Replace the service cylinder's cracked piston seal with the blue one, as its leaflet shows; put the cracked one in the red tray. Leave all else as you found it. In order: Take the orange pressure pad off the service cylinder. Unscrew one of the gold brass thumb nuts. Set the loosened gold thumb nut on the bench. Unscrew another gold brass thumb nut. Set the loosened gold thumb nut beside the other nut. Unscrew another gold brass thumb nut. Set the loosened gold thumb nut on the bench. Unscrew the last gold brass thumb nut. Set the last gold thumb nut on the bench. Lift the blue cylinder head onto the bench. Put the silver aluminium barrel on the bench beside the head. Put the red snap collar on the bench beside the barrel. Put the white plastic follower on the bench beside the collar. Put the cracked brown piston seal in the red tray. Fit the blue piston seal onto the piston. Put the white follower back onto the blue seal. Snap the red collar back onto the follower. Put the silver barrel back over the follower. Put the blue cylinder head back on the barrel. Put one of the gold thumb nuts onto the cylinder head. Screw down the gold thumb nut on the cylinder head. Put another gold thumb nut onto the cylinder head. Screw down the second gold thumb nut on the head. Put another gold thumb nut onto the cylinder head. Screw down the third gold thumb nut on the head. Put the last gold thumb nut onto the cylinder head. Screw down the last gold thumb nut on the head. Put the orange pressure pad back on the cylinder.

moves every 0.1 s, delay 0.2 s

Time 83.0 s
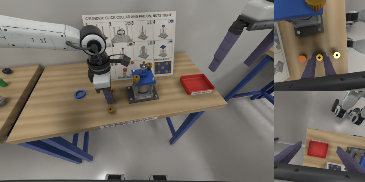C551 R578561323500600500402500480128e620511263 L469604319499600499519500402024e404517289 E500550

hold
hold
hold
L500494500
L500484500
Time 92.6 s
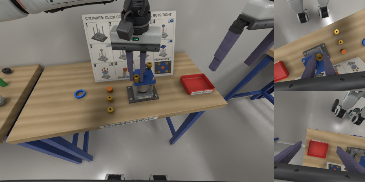C551 R578561323500600500402500480128e620510263 L499575321501600500400501508024e428513296 E500550

L500500500500453500500e500490497
L500500500500443500500
L500500500500441500500
L500500500500440500500
L500500500500440500500e502487495
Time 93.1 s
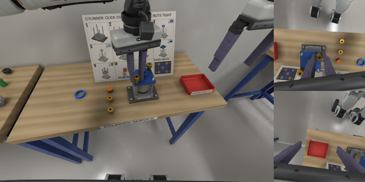C551 R578561323500600500402500480128e620511263 L499575321500600500412500452023e428510295 E500550

L500500500500440500500
L500500500500440500500
L500500500500441501500
L500500500500441501500e504487494
L500500500500440500500
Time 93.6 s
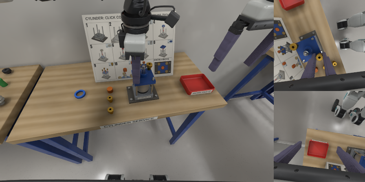C551 R578561323500600500402500480128e620511263 L499575321500600500505500400023e429504293 E500550

L500500500500440500500
L500500500500441500500e505485492
L500500500500441500500
L500500500500440500500
L500500500500440500500
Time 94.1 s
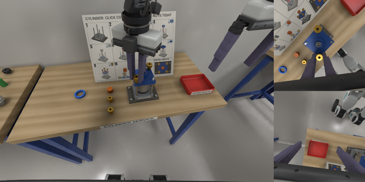C551 R578561323500600500402500480128e620511263 L499575321500600500592500461023e432497289 E500550

L500500500500440500500
L500500500500441500500e511484488
L500500500500441501500
L500500500500440501500
L500500500500440501500
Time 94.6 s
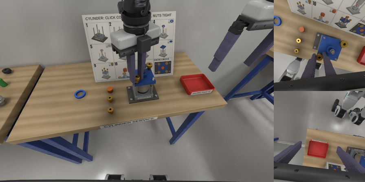C551 R578561323500600500402500480128e620511263 L499575321501600500575500566023e436489284 E500550

L500500500500445501510
L500500500500466500500
L500500500500488500500
hold
hold
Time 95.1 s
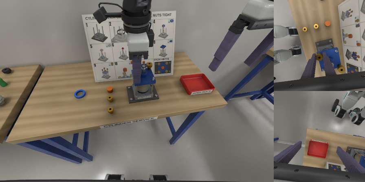C551 R578561323500600500402500480128e620510263 L499574321500600500488500599029e441483279 E500550

hold
L500500500500525500500
L500500500500550501500
L499501500500559501500
L500500500500559500500
L500500500500559500500
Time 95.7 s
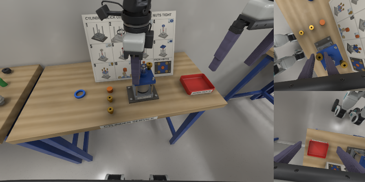C551 R578561323500600500402500480128e620510263 L498574321500600500512500599033e439485281 E500550

L500500500500560500500e491513510
L500500500499560500500
L500500500499559500500
L500501500500559500500
L500500500500559500500e494512506
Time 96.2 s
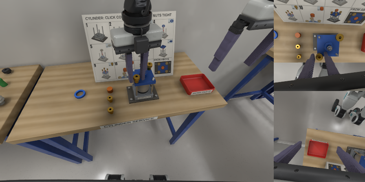C551 R578561323500600500402500480128e620511263 L498574321499600500598501522033e434493287 E500550

L500500500500560500500
L500500500500560500500
L500501500499559500500
L500500500499559500500e497511505
L500500500500559500500
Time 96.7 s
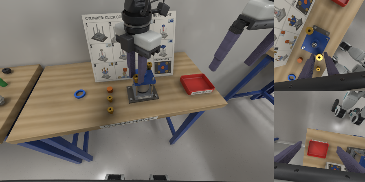C551 R578561323500600500402500480128e620511263 L498574321500600501562501421033e430500291 E500550

L500500500500560500500
L500501499499560500500
L500500500499559500500e499509504
L500500500500559500500
L500500500500560500500
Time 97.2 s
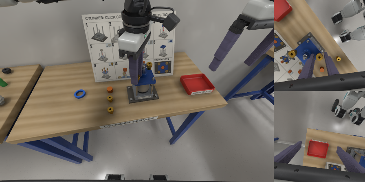C551 R578561323500600500402500480128e620510263 L498574321500600500456500410033e429507294 E500550

L500500500500560500500
L500500500500555500466
L500500500500534500500
L500500500500512500500
L500500500
